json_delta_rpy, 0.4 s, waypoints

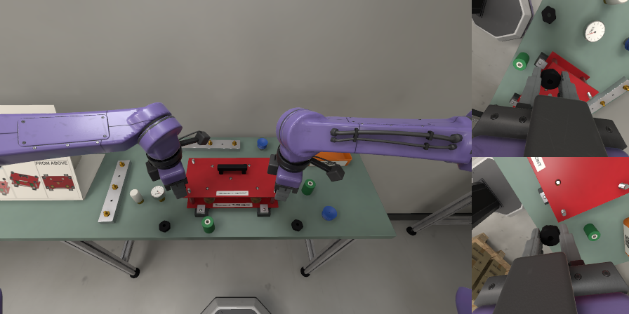R 403 -118 154, 1 0 -100, 97 -25 1, 30. L 409 146 155, 0 0 -100, 91 41 0, 30. Base. Head 0 52. Camera 126 0 638, 62 0 -78, 0 -100 0

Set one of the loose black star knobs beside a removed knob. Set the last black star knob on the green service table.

{"right": {"position": {"x": -37.2, "y": -2.2, "z": -11.0}, "rotation": {"roll": -0.3, "pitch": 0.7, "yaw": -44.8}, "grip": 0.01}, "left": {"position": {"x": -40.3, "y": 3.9, "z": -3.4}, "rotation": {"roll": -0.1, "pitch": 0.1, "yaw": -55.9}, "grip": 0.01}, "head": {"pan": -0.1, "tilt": -0.1}}
